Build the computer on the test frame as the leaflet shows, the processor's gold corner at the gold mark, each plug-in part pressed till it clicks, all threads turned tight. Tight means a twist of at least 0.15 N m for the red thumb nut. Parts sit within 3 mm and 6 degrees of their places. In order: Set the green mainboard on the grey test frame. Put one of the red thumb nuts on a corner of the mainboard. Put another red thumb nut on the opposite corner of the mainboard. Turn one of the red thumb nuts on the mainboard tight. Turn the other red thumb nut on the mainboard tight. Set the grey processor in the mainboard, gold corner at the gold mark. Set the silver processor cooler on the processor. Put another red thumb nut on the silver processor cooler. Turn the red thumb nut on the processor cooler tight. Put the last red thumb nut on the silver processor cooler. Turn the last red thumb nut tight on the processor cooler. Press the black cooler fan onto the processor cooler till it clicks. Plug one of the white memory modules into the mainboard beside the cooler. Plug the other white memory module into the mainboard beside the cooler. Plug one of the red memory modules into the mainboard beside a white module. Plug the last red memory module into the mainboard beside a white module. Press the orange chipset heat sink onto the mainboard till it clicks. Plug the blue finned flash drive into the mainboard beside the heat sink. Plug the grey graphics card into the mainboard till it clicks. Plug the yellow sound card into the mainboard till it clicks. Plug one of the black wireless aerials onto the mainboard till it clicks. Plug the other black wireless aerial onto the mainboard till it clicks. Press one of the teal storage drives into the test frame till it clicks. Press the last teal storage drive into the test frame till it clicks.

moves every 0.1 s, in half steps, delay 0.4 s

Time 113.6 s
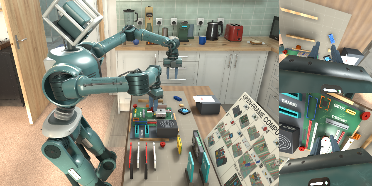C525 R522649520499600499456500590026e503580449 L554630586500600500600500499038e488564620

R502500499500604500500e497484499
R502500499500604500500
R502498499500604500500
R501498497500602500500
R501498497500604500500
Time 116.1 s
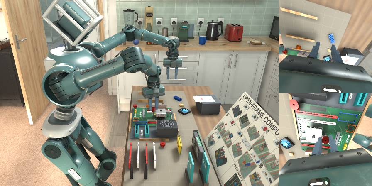C525 R522649520500600498403500474022e498560458 L554630585500600500600500499038e488564620

hold
R501498502502472499510
R501498502500444500509
R500498500500420500500
R500500500500404500500
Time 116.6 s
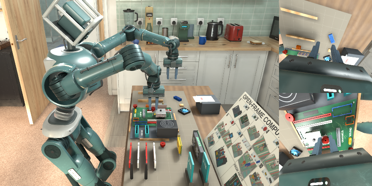C525 R522649520500600498400500498022e498558459 L554630585500600500600500499038e488564620

R499500498499398498500
R500502500499396498500
R500500500499398498500
R502500499500398500500e504514491
R500500500500396500500
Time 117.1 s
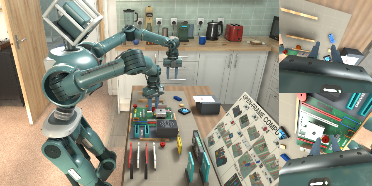C525 R522649520501600499423500436031e499562456 L554630586500600500600500499038e488564620

R500500500499398498500
R500502500499396498500
R500500500499396498500
R500500500499398498500
R500500500500398500500
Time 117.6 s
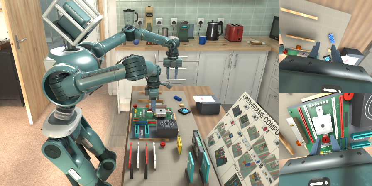C525 R522649520501600500520500402031e501568452 L554630586500600500600500499038e488564620

R500500500498398501500
R502500499499398498500e502508499
R500500500499396498500
R498500501500396500500
R498502501500396500500
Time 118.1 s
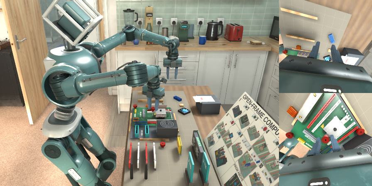C525 R522649521500600501589500454031e501572450 L554630586500600500600500499038e488564620

R500500500499396498500
R500500500499396498500
R499500498500396500500
R499500498498398501500e501506502
R500500500499398498500
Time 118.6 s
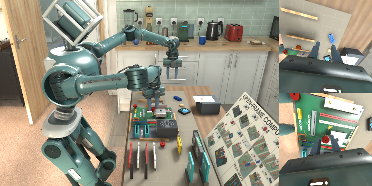C525 R522649521500600501587500549031e502576449 L554630586500600500600500499038e488564620

R500500500499396498500
R500500500500396500500
R500500500500396500500
R502500499499400498500e501502502
R500500500499414498500
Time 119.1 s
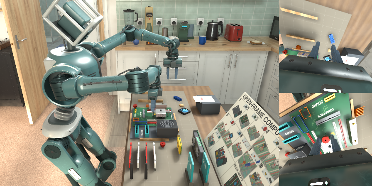C525 R522649520499600500507500600031e502578449 L554630586500600500600500499038e488564620

R500500500500436500489
R500500500500488500500
R500500500500542500500
R500500500500576500500
R500500500500596500496
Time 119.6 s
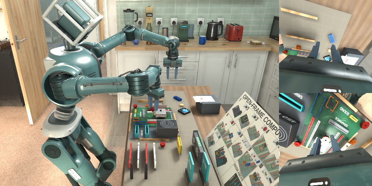C525 R522649520499600499427500568031e503580449 L554630586500600500600500499038e488564620

R500500500501602502500e499490503
R502500499501602502500
R502500499501604502500
R502500499501604502500
R502500499500604500500e497486499
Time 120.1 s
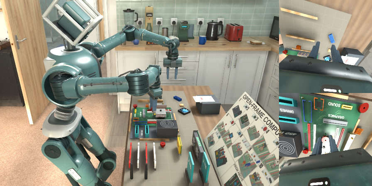C525 R522649521499600500473500596023e503580449 L554630586500600500600500499038e488564620

R502500499500604500500
R502500499500604500500
R501500497500602500500
R501500497501604502500e496482502
R501500497501604502500
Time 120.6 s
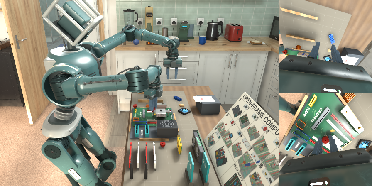C525 R522649521499600501566500576022e502577449 L554630586500600500600500499038e488564620

R501500497500604500500
R501500497500602500500
R499500498500604500500
R499500498501602502500
R499500498501604502500e496480505
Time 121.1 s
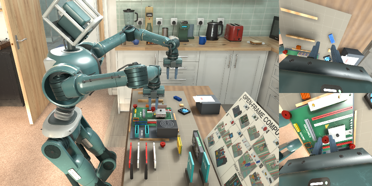C525 R522649521500600501599500487022e502574450 L554630586500600500600500499038e488564620

R499500498501604502500
R499500498501604502500
R499500498501602502500
R499498498501602502500
R500498500501604502500e493478513
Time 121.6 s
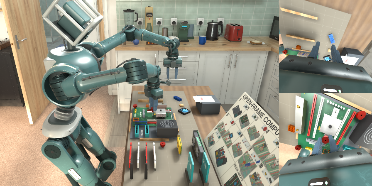C525 R522649521501600501544500410023e501570451 L554630586500600500600500499038e488564620

R498498501501604502500
R498498501500602500500
R498498501503604501500
R498498501503600501500
R498498501501586502500
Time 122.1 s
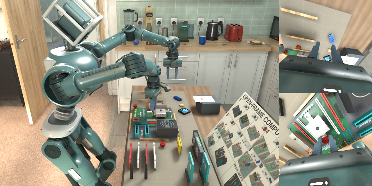C525 R522649520501600499450500414023e500565454 L554630585500600500600500499038e488564620

R498498501500566500500
R501498502500538500500
hold
hold
hold
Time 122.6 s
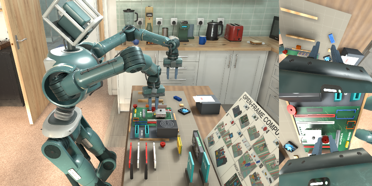C525 R522649520500600499401500485022e498560458 L554630585500600500600500499038e488564620

R501498502500474500510
R501498502500444500508
R501498502500420500500
R499502498500404500500
R499502498499396498500
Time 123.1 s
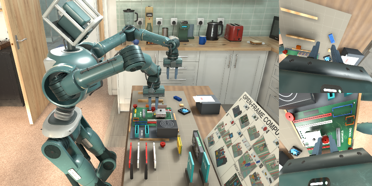C525 R522649520500600498400500493022e498559459 L554630585500600500600500499038e488564620

R500500500499398498500
R500500500500398500500e504514491
R500500500500396500500
R500500500499396498500
R500500500499396498500
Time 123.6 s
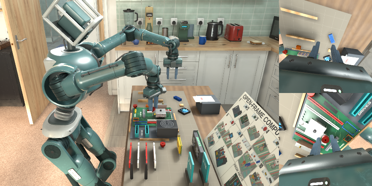C525 R522649520501600499438500422030e499563455 L554630585500600500600500499038e488564620

R500500500499396498500
R500500500499398498500
R500500500500398500500
R500502500498396501500
R502500499499398498500e503510496
